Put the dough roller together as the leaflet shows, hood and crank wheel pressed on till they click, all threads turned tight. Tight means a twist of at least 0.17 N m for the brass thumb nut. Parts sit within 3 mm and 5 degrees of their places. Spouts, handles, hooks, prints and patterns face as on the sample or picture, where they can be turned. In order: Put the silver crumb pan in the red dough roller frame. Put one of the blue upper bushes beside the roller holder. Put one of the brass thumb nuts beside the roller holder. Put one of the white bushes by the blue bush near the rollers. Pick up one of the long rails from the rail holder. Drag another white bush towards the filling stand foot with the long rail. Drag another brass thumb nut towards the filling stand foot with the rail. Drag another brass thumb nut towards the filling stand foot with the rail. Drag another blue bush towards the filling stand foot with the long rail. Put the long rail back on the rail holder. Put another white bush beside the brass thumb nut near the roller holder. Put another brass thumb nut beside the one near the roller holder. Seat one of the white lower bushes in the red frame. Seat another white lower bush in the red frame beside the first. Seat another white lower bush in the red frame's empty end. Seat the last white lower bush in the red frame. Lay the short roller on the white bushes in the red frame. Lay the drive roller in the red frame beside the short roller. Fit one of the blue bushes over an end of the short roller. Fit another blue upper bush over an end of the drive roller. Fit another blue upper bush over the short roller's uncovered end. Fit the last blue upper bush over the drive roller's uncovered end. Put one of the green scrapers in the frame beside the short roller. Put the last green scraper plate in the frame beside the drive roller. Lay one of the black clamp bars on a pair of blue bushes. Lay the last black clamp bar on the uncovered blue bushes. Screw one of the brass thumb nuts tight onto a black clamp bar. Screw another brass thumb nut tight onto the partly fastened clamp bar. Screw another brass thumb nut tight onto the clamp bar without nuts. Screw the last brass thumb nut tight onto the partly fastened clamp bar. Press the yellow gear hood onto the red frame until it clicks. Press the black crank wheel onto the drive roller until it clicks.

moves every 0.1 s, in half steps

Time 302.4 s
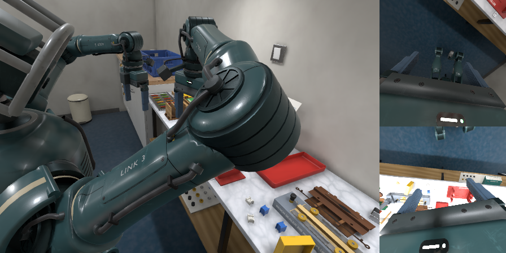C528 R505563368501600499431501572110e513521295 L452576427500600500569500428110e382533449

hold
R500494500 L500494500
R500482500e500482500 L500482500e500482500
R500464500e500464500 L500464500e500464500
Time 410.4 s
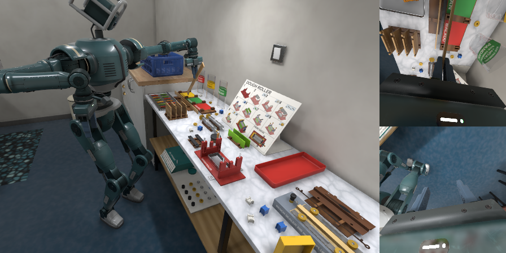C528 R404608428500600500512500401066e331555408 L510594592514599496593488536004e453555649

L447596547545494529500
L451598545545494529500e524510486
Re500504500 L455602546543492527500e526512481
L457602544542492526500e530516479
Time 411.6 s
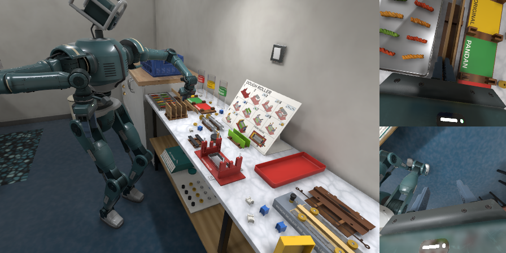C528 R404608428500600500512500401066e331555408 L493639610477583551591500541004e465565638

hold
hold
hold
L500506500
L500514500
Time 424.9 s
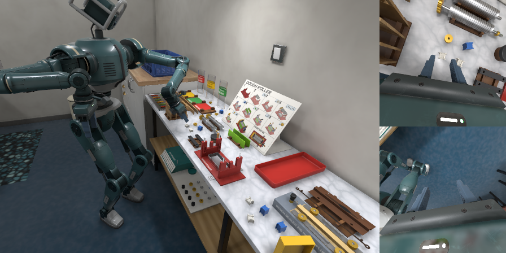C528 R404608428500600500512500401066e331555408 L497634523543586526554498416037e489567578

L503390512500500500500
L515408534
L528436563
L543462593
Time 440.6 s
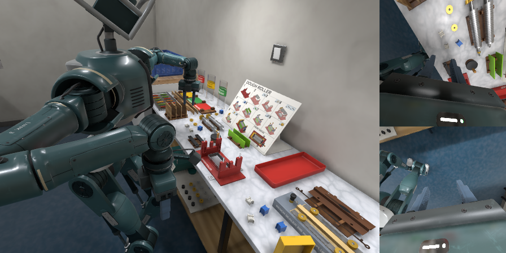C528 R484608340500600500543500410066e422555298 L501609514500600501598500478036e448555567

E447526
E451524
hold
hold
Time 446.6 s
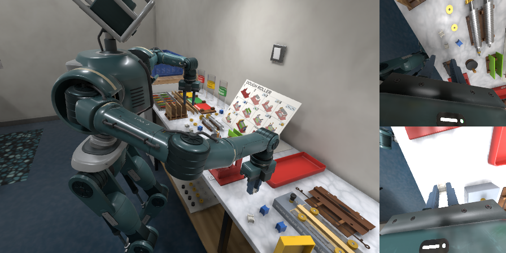C528 R560633381500600500589500545018e500564338 L501609514500600501598500478036e448556567

R494398517500480500500
R492422531500462500500
R490452541500450500500
R490480541500450500500
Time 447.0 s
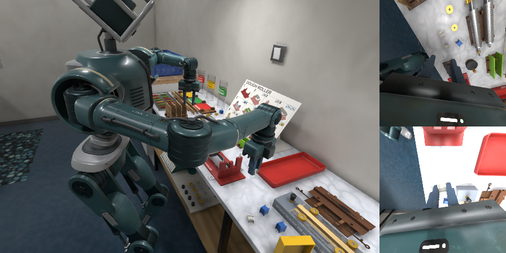C528 R559616387500600500575500566018e501557339 L501609514500600501598500478036e448556567

R489494536500456500500
R488500540500452500500
R487500546500444500500
R485500552500436500500
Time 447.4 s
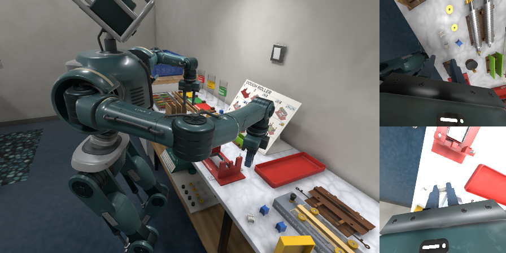C528 R556615396500600500547500588018e503556343 L501609514500600501598500478036e448556567

R485500554500434500500
R486502550500438500500
R487502546500442498500
R490502541500450498500
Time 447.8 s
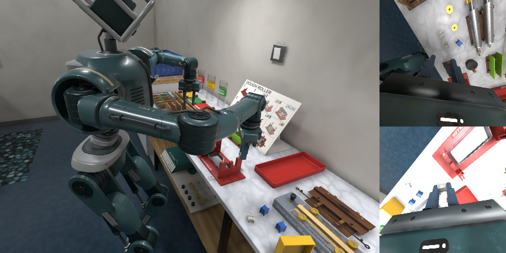C528 R553616407500600500503500600018e506557349 L501609514500600501598500478036e448556567

R490502537500456500500
R490506539500452500500
R488514540500448500500
R492520531500462500500
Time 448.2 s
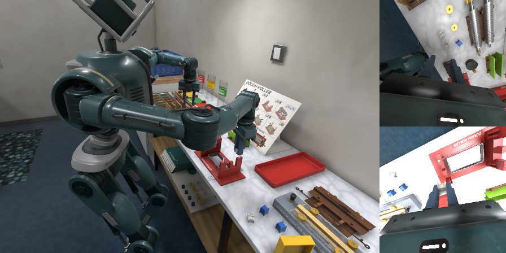C528 R551617415500600500468500595018e507558354 L501609514500600501598500478036e448556567

R496522518500480500500
R499514506500492498500
hold
hold
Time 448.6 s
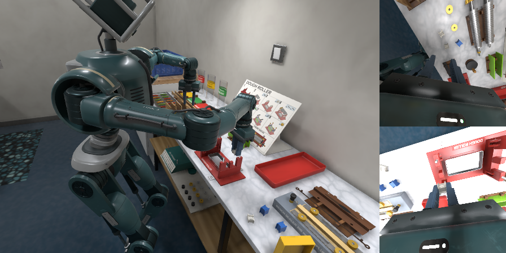C528 R551620417500600500459500591018e508559356 L501609514500600501598500478036e448556567

hold
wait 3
R500508500498500502500
R502516500
R502526500497500504500
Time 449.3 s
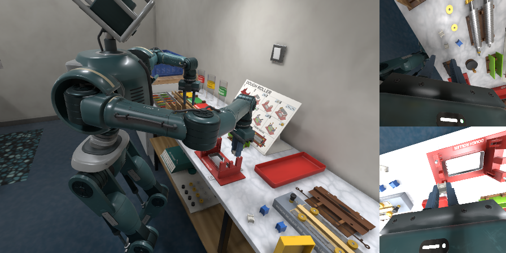C528 R551622417500600499459500591018e508560356 L501609514500600501598500478036e448556567

R502530498
R502528498500500502500
R502520498
R500514500
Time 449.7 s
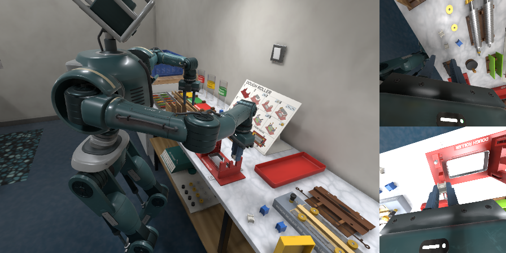C528 R551627417498600499459500591018e508562358 L501609514500600501598500478036e448556567

R500512500
hold
hold
R498506500
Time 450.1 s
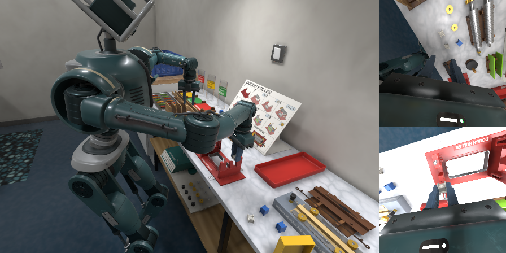C528 R551627417498600499459500591018e508563358 L501609514500600501598500478036e448556567

R498502500
R500496500
R500504500
hold
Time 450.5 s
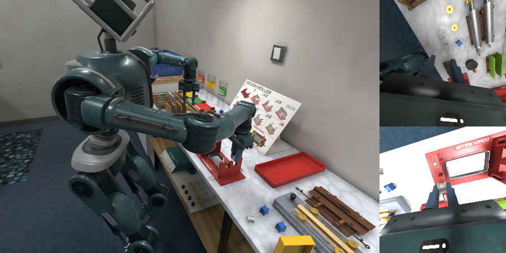C528 R551628417498600499459500591018e508563358 L501609514500600501598500478036e448556567

hold
hold
R500510500
R500520500
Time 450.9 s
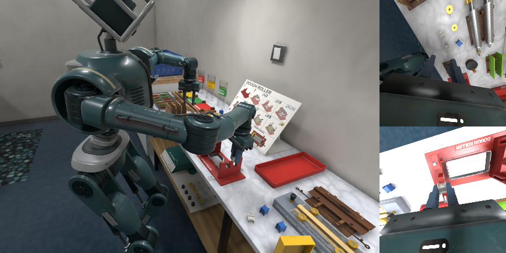C528 R551630417498600499459500591018e508564358 L501609514500600501598500478036e448556567

R500530500
R498534500
R498532500
R498524500
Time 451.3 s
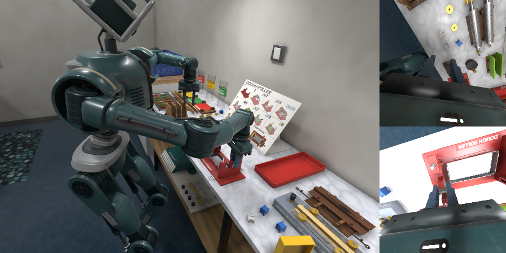C528 R551636417498600499459500591018e507567359 L502609514500600501598500478036e448556567

R498514500
hold
hold
R498502498500500502510
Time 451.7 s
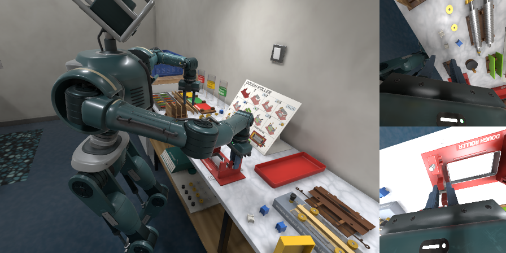C528 R551637417498600499459500591020e507567359 L501609514500600501598500478036e448556567

R498502498500500502509
hold
hold
R502492500
R502482502
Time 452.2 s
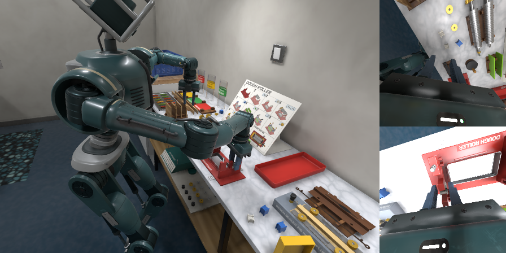C528 R551637417497600499459500591027e507567359 L501609514500600501598500478036e448556567

R502460502
R500438500
R500428500
R500434500
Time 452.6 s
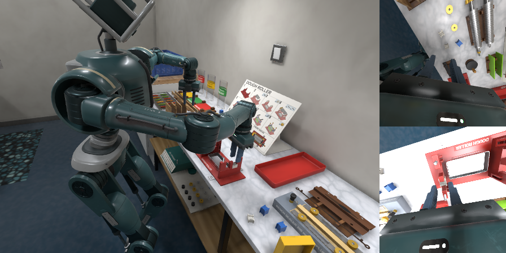C528 R551625417498600499459500591027e508562358 L501609514500600501598500478036e448556567

R500450498500502500500
R502468492500510500500
R503482476498524500506
R504488460498544500500
